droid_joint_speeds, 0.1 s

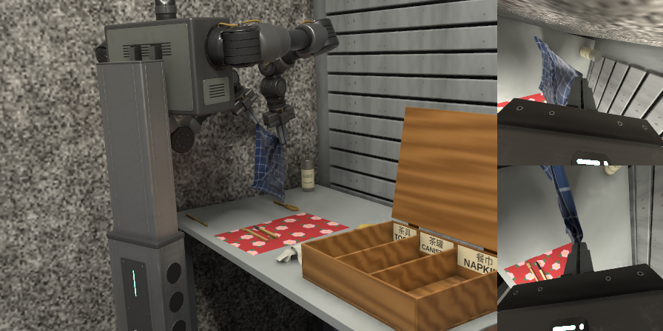R joints 94 10 -112 100 -66 -16 115, 542 -80 280, 27 2 -96, 86 -45 24, 3. L joints 29 -6 -20 105 23 -100 64, 617 97 337, 53 -21 -82, 73 -38 57, 2. Torso joints 945. Base. Camera -1255 -1229 639, 79 58 -21, 58 -81 -6

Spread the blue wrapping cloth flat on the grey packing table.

[0.00, 0.02, 0.00, -0.06, 0.02, 0.02, -0.08, 0.99, 0.04, -0.03, 0.01, -0.08, 0.00, 0.03, -0.01, 1.00, 0.000, 0.000, 0.000, 0.00]
